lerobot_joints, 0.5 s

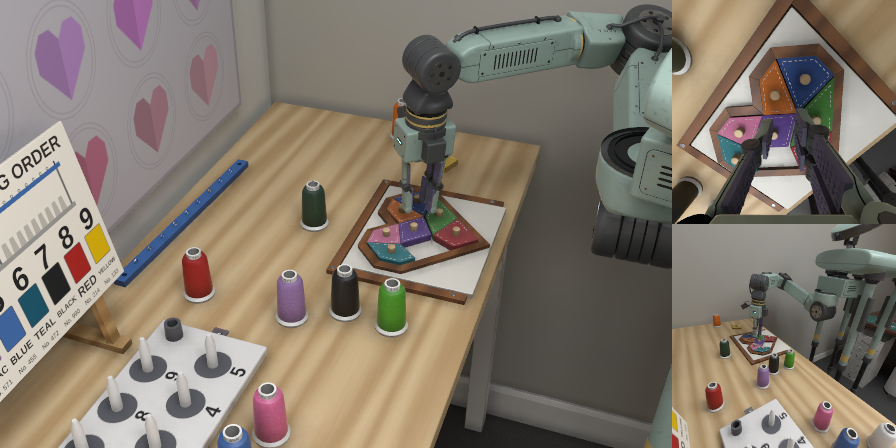R joints 76 106 -76 129 109 -89 -89, 586 -50 66, 5 0 -100, -59 -81 -3, 25. Torso joints 571. Base. Camera 41 964 829, 47 -67 -58, -83 -56 -2
{"j1.pos": 76.0, "j2.pos": 105.8, "j3.pos": -75.9, "j4.pos": 129.2, "j5.pos": 108.7, "j6.pos": -89.1, "j7.pos": -88.7, "grip.pos": 21, "t1.pos": 570.6, "forward.pos": 0.0, "left.pos": 0.0, "turn_left.pos": 0.0}

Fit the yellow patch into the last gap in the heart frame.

{"j1.pos": 95.1, "j2.pos": 101.9, "j3.pos": -75.2, "j4.pos": 137.4, "j5.pos": 82.5, "j6.pos": -80.6, "j7.pos": -96.6, "grip.pos": 21, "t1.pos": 570.6, "forward.pos": 0.0, "left.pos": 0.0, "turn_left.pos": 0.0}
